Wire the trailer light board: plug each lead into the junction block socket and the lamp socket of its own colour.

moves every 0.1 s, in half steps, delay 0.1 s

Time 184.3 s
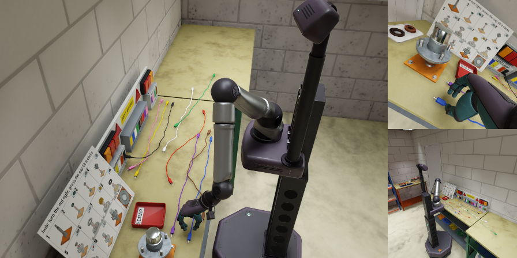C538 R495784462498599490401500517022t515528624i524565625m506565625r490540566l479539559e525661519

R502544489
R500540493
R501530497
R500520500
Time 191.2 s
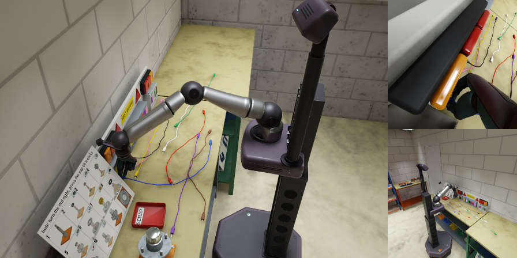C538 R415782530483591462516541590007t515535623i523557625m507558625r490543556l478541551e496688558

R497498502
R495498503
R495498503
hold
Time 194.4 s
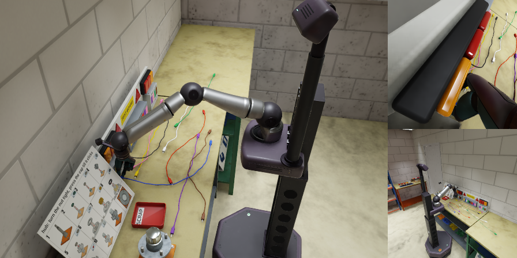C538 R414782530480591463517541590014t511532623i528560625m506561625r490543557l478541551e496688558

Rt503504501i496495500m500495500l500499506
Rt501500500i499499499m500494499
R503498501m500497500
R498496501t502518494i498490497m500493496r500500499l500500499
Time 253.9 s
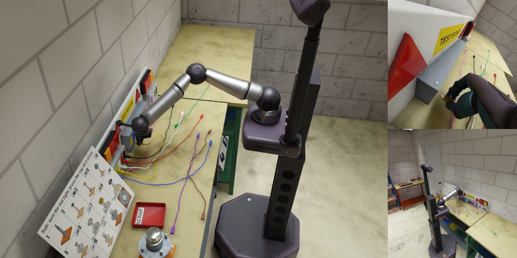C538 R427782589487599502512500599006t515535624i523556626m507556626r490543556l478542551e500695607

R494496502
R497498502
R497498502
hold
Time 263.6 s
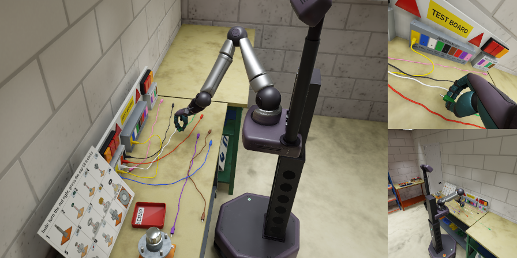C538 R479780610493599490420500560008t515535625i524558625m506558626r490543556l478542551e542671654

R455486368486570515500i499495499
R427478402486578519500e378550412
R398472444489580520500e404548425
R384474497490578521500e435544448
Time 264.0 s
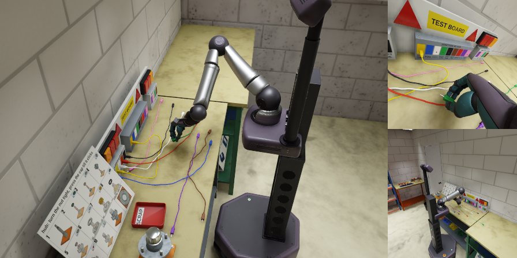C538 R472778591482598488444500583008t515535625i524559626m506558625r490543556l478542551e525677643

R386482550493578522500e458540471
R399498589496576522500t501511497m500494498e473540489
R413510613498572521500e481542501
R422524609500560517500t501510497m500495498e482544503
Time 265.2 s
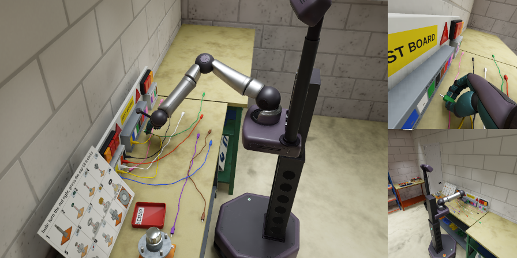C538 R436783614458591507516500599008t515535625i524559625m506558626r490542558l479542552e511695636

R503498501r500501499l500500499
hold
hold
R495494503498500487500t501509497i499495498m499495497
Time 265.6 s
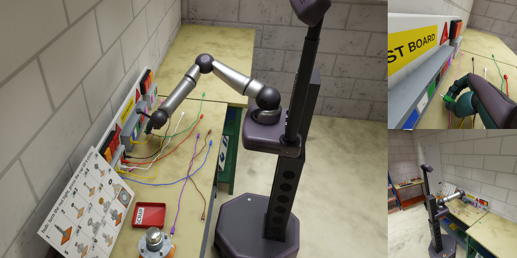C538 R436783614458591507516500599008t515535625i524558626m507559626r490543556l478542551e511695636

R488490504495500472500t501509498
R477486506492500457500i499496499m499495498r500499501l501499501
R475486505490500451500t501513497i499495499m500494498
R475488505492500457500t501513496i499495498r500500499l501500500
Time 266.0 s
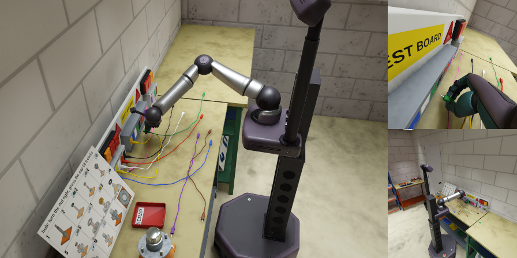C538 R434782614473596505517500599009t515535625i524558626m506558626r490542557l478541552e509695634

R478492503493500468500t501511497i499495498m500495498l500501499
R484494501t501508497i499496498r500501500
R489496502t501507498i499497499m499496498r500500501l500499501
R495498503t501506498r500499503l500499502
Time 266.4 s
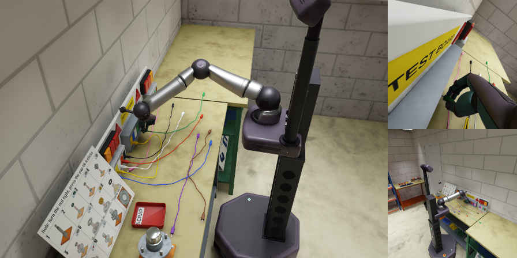C538 R431781614490600501516500599009t516535625i524558625m506558626r490543557l478542551e506699628

Rt501509497i499496499l501499502
R498500501t501511497i499495499m500495498r500500501
R498498501t501512496i499494498r500501498l500500499
R498498501t501513496m500494497
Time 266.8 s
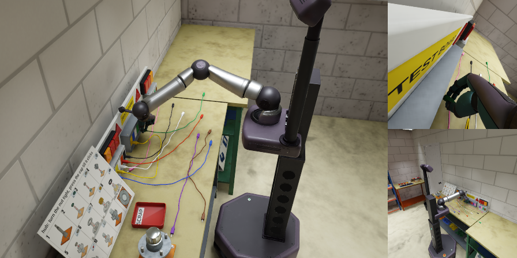C538 R430781615490600501516500599009t516535625i523559626m506558626r490542558l479541553e505699628

R497498502t501512496l500501498
R496498501r499500499
R494498502t501513496
hold
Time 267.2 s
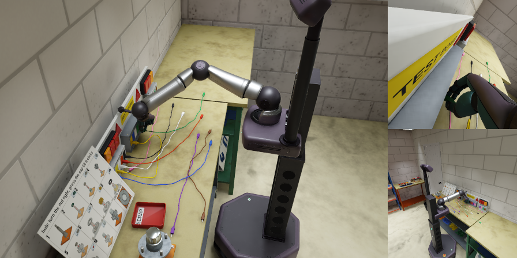C538 R429781615490600501516500599008t516535625i523558625m506558625r490543557l478542551e505700627

Rt501514496i499493498r500501499
Rm499493498
hold
Rt501513496i499494498
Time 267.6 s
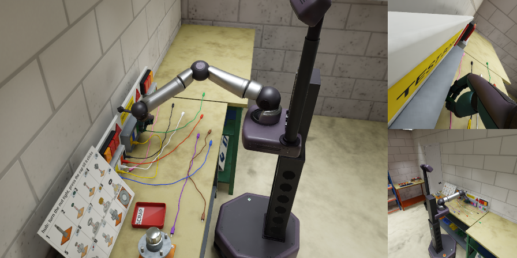C538 R429781615490600501516500599008t515535625i524558626m506558626r490543556l478542551e505700627

Rt501511496i499495498m500495497
Rt501510497
Rt501508498i500496499m500496498r500499501l500500501
Rt501511497m500495498
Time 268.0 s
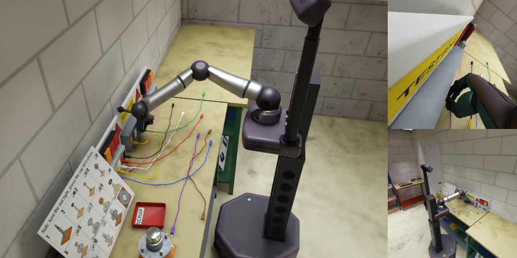C538 R429781615490600501517500599009t515535625i524558625m506558625r490543556l478542551e505700627

Rt502513496i499494498m500494498
R498498501t503524491i498489496m500489495r500500501l501499501
R497498502501500504500t505537481i496481492m499482490
R492498503502500506500t507545473i495477489m498477487l501500500
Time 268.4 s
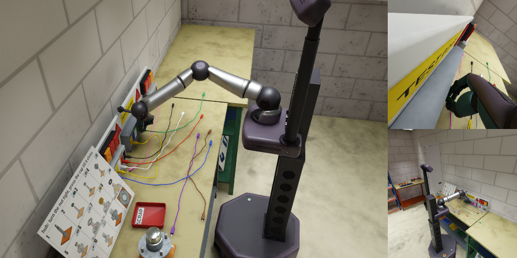C538 R429781615490599501517500599007t515536624i524558626m507558625r490542558l478541552e505700627

R488498504r500500499l500501499
R483496504i495477488r500501498
R479496505
R479494505m498477486
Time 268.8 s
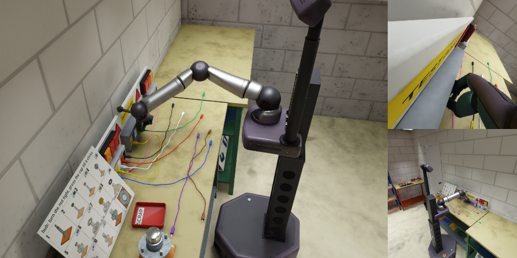C538 R427781615488599502517500599006t514537624i524557625m506558626r490543557l478542551e505700626

hold
hold
hold
R494496502
R498496501
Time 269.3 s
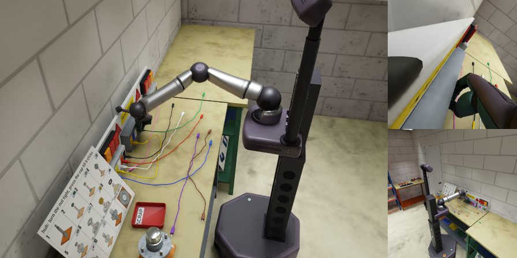C538 R426781616489599502517500599006t513537624i523557625m507558625r490543556l478542551e504701625

R504496499
R507498500t506535482i497483492m498483491
Rt501513496i499494498m499494497
Rt499499500i500501500m501501500
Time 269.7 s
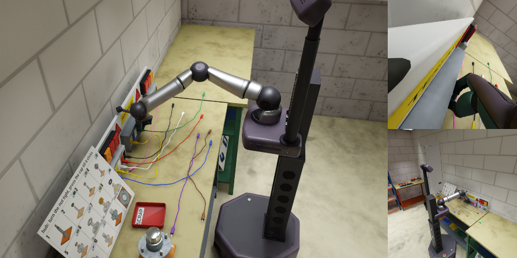C538 R426781615488599502517500599006t514537624i524558625m505558625r490543556l478542551e504700626

Rt499497500i500503500m502503500
Rt499496500i500504500m501504500
Rt500492499i500508499m501508499r500498503l501498502
R504496502t501494500i500505500m501505500r500499503l500499503
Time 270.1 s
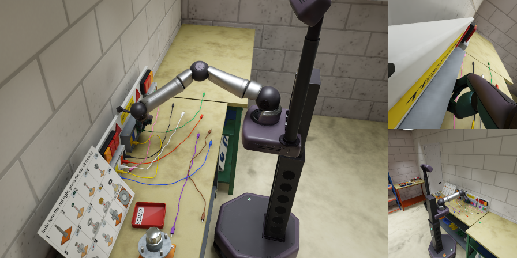C538 R427781615488599502517500599013t514533625i524561625m506561626r490543556l478542551e504700626

R512482504t501497500i500502500m500502500r500498506l500498506
R526468509500504500500t501500500r500499504
R558456528500520500500l500500503
R588454553500540500500r500500502l501500502
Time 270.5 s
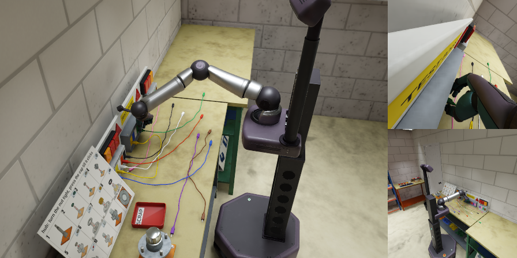C538 R428779616488599502517500599023t515528624i524566625m506566625r490541562l478539557e505698627

R607464581499566498500r500500502e544478567
R613478600499586498500r500500502e545486566
R611492611499598498500r500500502l500500501e540486555
R608496615499602498500e541470542
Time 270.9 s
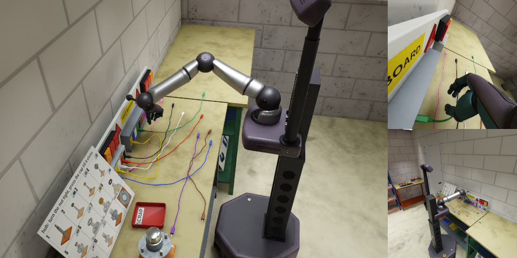C538 R443773626489599505545500589023t515528624i524565625m506566625r490541564l479539559e512693637

R606498619498604497500e543476545
R606498619498606497500e546478546
R605506617498606497500e548492552
R601514610499602498500e550502555
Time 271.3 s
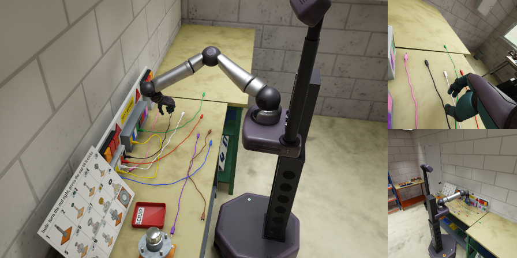C538 R462773648495599510590500544023t515528624i524565625m506566625r490541566l478539560e522688647

R589534594499586498500
R575548577499566498500
R554550553500540500500
R535538534500520500500
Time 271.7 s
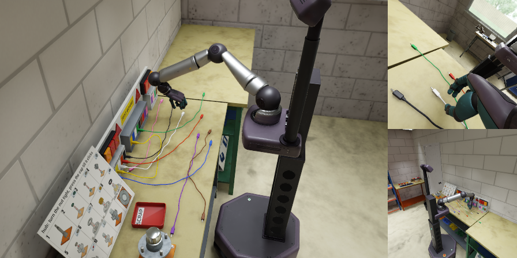C538 R476779663500599510600500498023t515528624i524565625m506566625r490541566l478539560e529692655

R520522515500508500500
hold
hold
hold
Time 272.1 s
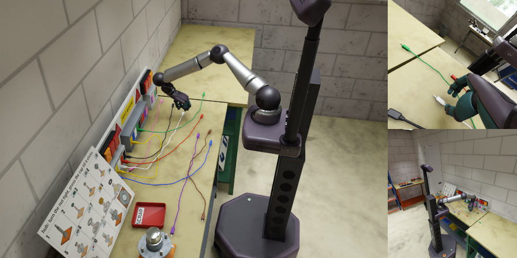C538 R480783666501599510600500492023t515528624i524565625m506566625r490541566l478539560e530693657

R502498499
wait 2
R501506502500506500500
R502514506500514500500
R504530509500524500500
R504540512500530500500
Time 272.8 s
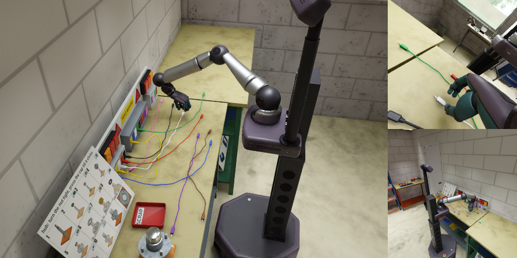C538 R480784667502599510599500488023t515528624i524565625m506566625r490541566l478539560e530694657

R505544511501526502500
R503542508
R502530503
R501520502
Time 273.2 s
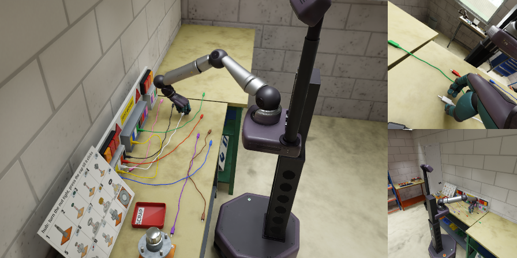C538 R480791668503599510597500475023t515528624i524565625m506566625r490541566l478539560e529700658

R502510499
R502508499t500504500i500496500m500495500
hold
R502504499t500504500i500496500m500495500
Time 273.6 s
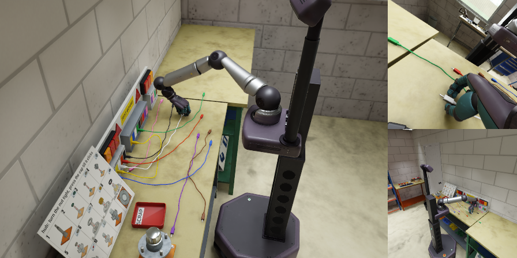C538 R480793669502599510597500475018t515530624i524563625m506563625r490541566l478539560e528702658

Rt500504500i500495500m500495500
Rt500504500
Rt500504500i500496500
Rt501508498i499497499m500497499
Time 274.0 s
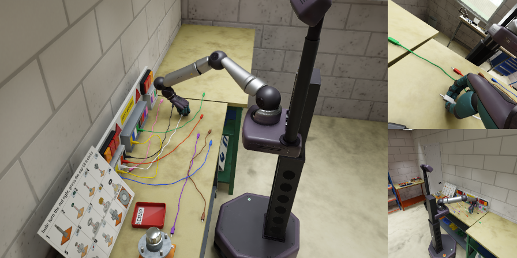C538 R480793669503599510597500475010t515533625i524559626m506559625r490541566l478539560e528702658

Rt502523491i498489496m499490495r500500498l501500498
Rt504532484i497484493m499485492r500500497
Rt503527487i497486494m499487493r500500497l501500497
Rt503525489m499486494r500500497
Rt503524490r500500497l501500498
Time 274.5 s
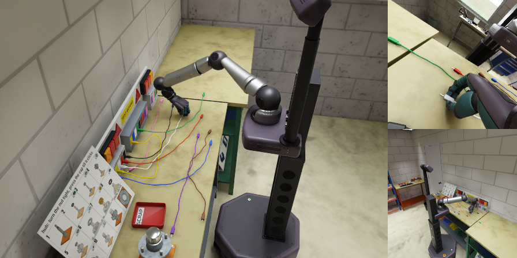C538 R480794669503599510597500475007t515536624i524558625m507558624r490541563l479539557e528702658

Ri498487495m499487495r500500497l500500498
Rt503523491i498488496m499489495r500500497l500500498
Rt502521492i498489496l500500498
Rt502520493m499490496r500501497l500501498
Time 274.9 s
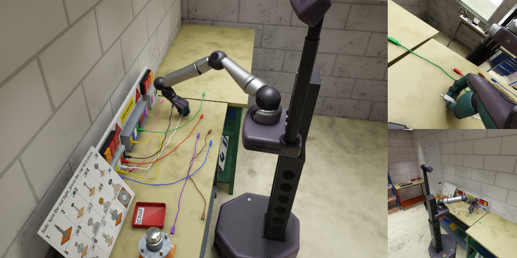C538 R480793669503599510597500475007t515536624i524558625m506558625r490540560l479539555e528702658

Rt502519493i498490496m499491496l500501498
Rt502518494i498491497
Rt502517494m500492497r499501499l500501499
R501492497l500501499
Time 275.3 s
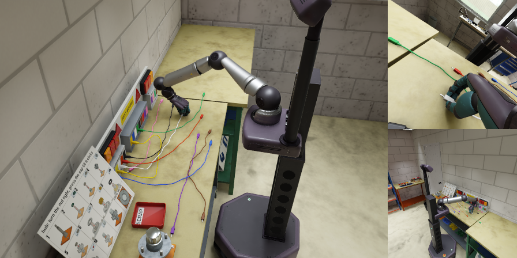C538 R480793669503599510597500475008t515535624i523558625m506557625r490541557l479540552e528702658

R497476495r499501499
R486452483500496500500
R466424465502486499500
R444414444507466495500t501516495i499492497r500501500
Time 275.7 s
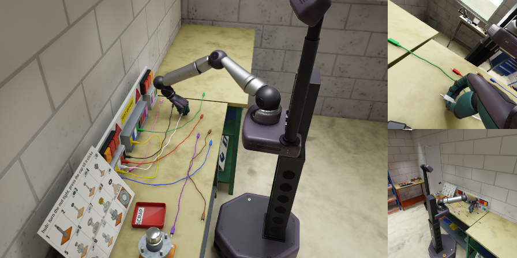C538 R479791668503599510597500475008t515535624i523558626m507558625r490542556l478541551e528700658

R427416426511442495500
R421432414515424494500t503527488i498486494m499487493r500500501
R425448401518414495500t505540477i496480490m498480488
R433464393519410496500t506542475i495479490m498479488
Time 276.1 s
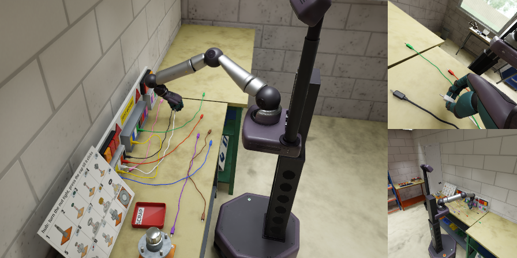C538 R469778658501599515600498501007t515535624i524557625m507558625r490543556l478541551e521693649

R440476386520408498500t506542475i495478489m497478487r500501499
R447486381520408501500t507542475i493479490
R450490379519408504500m498477486
R453496379519408506500
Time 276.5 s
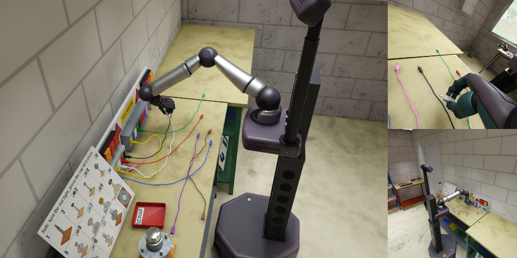C538 R458773641493597525587494550006t514536624i524556625m507558625r490543556l478541551e514686635

R454504381518408509500
R455514383515408511500
R452524385514408513500e483492451
R447536398511420512500e479510459
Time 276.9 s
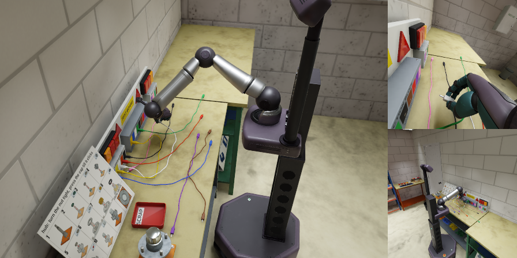C538 R449773621475593527551489585006t514536624i525556625m507558625r490543556l478541551e510681624

R442546423507440510500
R445548453505464507500
R456540475501482504500
R473526489
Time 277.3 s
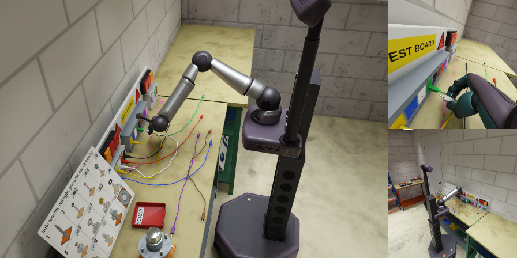C538 R438781606461590519514486598006t514536624i525556625m507558625r490543556l478541551e505685617

hold
Rt509542475i494478489
R501498502
R501498502
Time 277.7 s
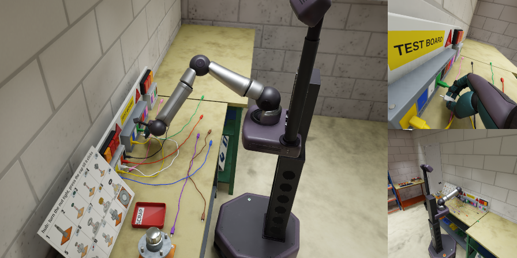C538 R435783605460590518513486598006t514536624i525556625m507558625r490543556l478541551e505687616

hold
hold
hold
R492494503499504488500
R483492504497508475500
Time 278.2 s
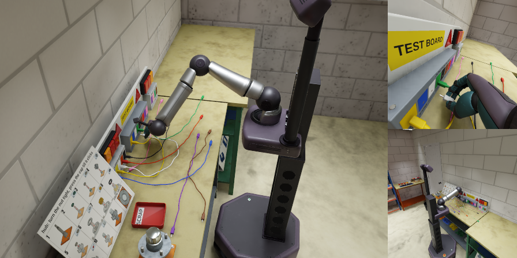C538 R435783605460590518513486598006t515536624i525557625m507558625r490543556l478541551e505687616

R475488505495512457500
R472488505493514451500
R473488504492512457500
R480492502494508470500
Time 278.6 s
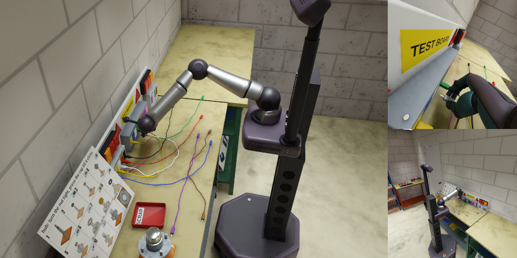C538 R432782606481597517516486598006t515536624i525557625m507558625r490543556l478541551e502691614

R485494503496504483500
R491496504
hold
R498498504
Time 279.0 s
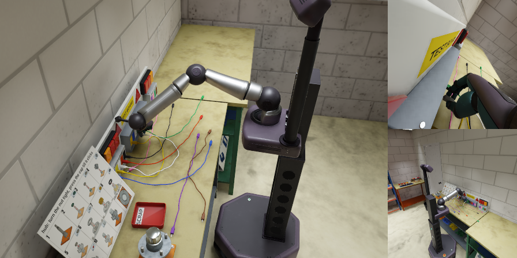C538 R429781606492599515517486598006t515536624i525557625m507558625r490543556l478541551e500696610

hold
R498498501
R497498502
R495498503
R492498503
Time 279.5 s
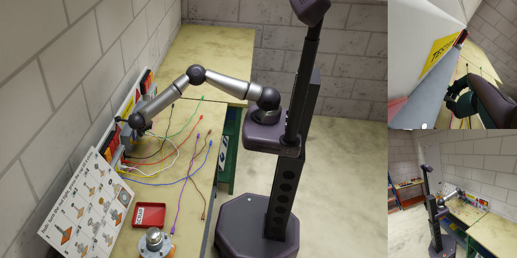C538 R429781606492599515517486598006t515536624i525557625m507558625r490543556l478541551e500696610

R492498503
hold
hold
hold
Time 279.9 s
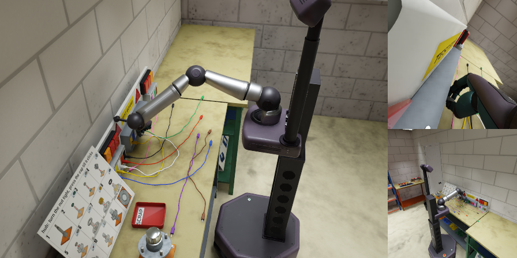C538 R428781606492599515517486597006t515536624i525557625m507558625r490543556l478541551e500697609

hold
hold
R496498501501500504500
R491496501t509542475m498477486
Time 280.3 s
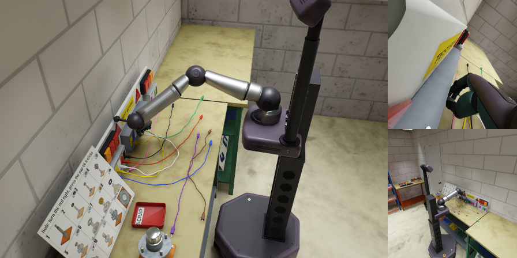C538 R427781607492599515517486597006t515536624i525557625m507557625r490543556l478541551e500697609

R487496502502498506500
R483494504
R480494506
R477494506
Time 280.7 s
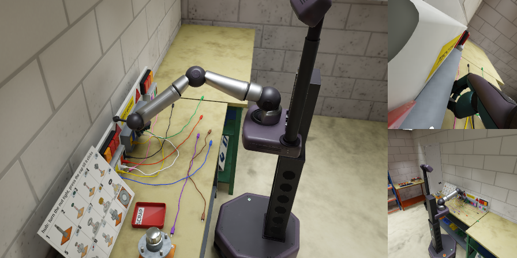C538 R426781607491598516517486597006t515536624i524557625m505557625r490543556l478541551e499698609

R480494506
R486494505499500503500
Rt508543474m500478487
hold
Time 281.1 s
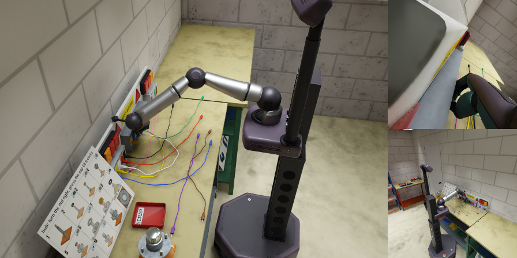C538 R425781607491598516517486597006t513536624i524557625m505557625r490543556l478541551e499699608

hold
R492494503
R498496501
R503496501
R507498500t506534484i496483493m500483492
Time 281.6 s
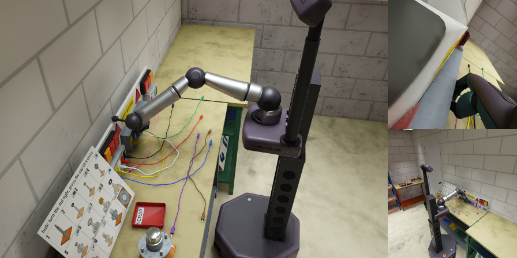C538 R425781607491598516518486597006t513536624i524557625m505557625r490543556l478541551e499699608

Rt501512496i499494498m500494498
Rt499499500i500501500m501501500
Rt500497500i501503500m501503500
Rt499496499i500505499m500505499
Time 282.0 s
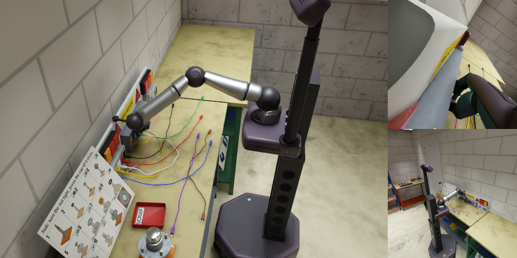C538 R425781607490598516517486597010t513534624i524559626m504559625r490543556l478541551e499698609

Rt501493500i500507500m501508500r500498503l500500503
R504494502t501495500i500505500m502506500r500499503l500499503
R511482505r500498506l501498506
R524468513500504500500t501500500r500499504
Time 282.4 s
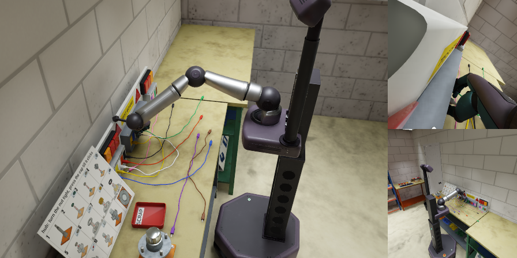C538 R425781607490598516517486598023t514528624i524565625m506566625r490542559l478541554e499697609

R549454539497516499500m501500500l500500503
R570450570496534501500m500499500r500500502l500500502
R583452606491556501500r500500502
R581458628489576502500r500500502
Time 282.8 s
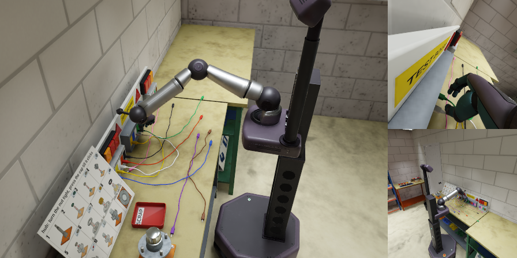C538 R435774616491598515532488594023t515528624i524565625m506566625r490541564l478539559e504689618

R578464641488588504500r500500502l501500501
R575468647487594506500
R573468649488594508500
R573468649490594510500
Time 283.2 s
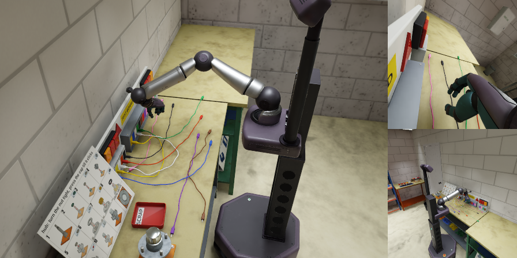C538 R445769636495599512569495572023t515528624i524565625m506566625r490541565l479539559e509687628

R572472647491594508500
R572482643492592510500
R565506625496578508500
R556526602497558507500
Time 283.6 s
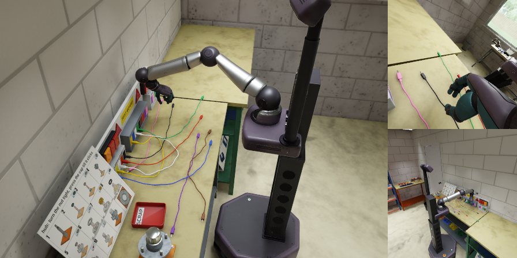C538 R457765659495599510596502528023t515528624i524565625m506566625r490541566l479539560e517688641

R541534569498534504500
R528528544499518503500
R516518520
R508508509
